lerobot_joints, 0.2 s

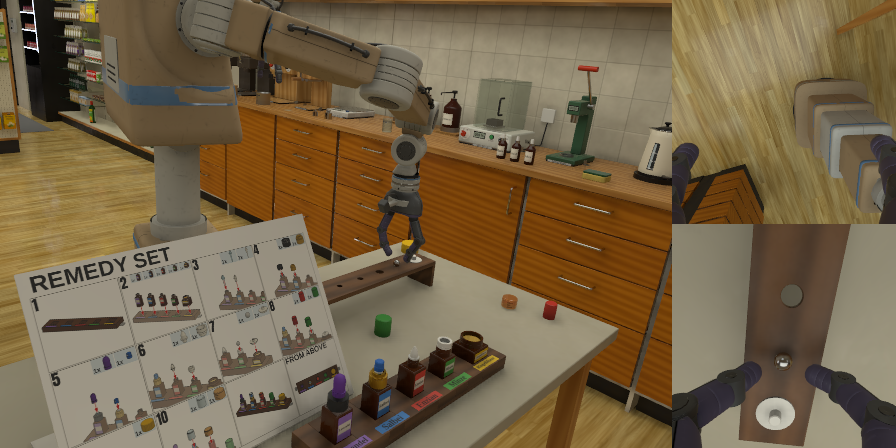R joints 76 33 -102 76 -67 -7 23, 416 -298 95, 0 0 -100, -35 94 0, 32, tips 0 -25 146, 0 24 146. L joints -26 146 34 115 -59 40 -113, 345 324 417, 0 0 -100, 0 -100 0, 126, tips 0 75 146, 0 -74 147. Torso joints 688. Base. Camera -261 -1216 547, 46 82 -33, 88 -47 6
{"right_j1.pos": 75.5, "right_j2.pos": 32.9, "right_j3.pos": -102.2, "right_j4.pos": 75.9, "right_j5.pos": -67.3, "right_j6.pos": -7.2, "right_j7.pos": 22.6, "right_grip.pos": 26, "right_thumb_x.pos": 0.0, "right_thumb_y.pos": -25.2, "right_thumb_z.pos": 145.9, "right_index_x.pos": 0.0, "right_index_y.pos": 23.8, "right_index_z.pos": 146.4, "left_j1.pos": -25.8, "left_j2.pos": 146.4, "left_j3.pos": 34.2, "left_j4.pos": 115.2, "left_j5.pos": -59.0, "left_j6.pos": 40.0, "left_j7.pos": -113.0, "left_grip.pos": 100, "left_thumb_x.pos": 0.0, "left_thumb_y.pos": 74.5, "left_thumb_z.pos": 146.0, "left_index_x.pos": 0.0, "left_index_y.pos": -74.1, "left_index_z.pos": 146.5, "t1.pos": 688.1, "forward.pos": 0.0, "left.pos": 0.0, "turn_left.pos": 0.0}

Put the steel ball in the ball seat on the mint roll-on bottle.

{"right_j1.pos": 74.5, "right_j2.pos": 32.7, "right_j3.pos": -102.5, "right_j4.pos": 74.8, "right_j5.pos": -66.3, "right_j6.pos": -7.5, "right_j7.pos": 21.8, "right_grip.pos": 19, "right_thumb_x.pos": 0.0, "right_thumb_y.pos": -20.2, "right_thumb_z.pos": 145.9, "right_index_x.pos": 0.0, "right_index_y.pos": 19.3, "right_index_z.pos": 146.4, "left_j1.pos": -25.8, "left_j2.pos": 146.4, "left_j3.pos": 34.2, "left_j4.pos": 115.2, "left_j5.pos": -59.0, "left_j6.pos": 40.0, "left_j7.pos": -113.0, "left_grip.pos": 100, "left_thumb_x.pos": 0.0, "left_thumb_y.pos": 74.5, "left_thumb_z.pos": 146.0, "left_index_x.pos": 0.0, "left_index_y.pos": -74.1, "left_index_z.pos": 146.5, "t1.pos": 688.1, "forward.pos": 0.0, "left.pos": 0.0, "turn_left.pos": 0.0}
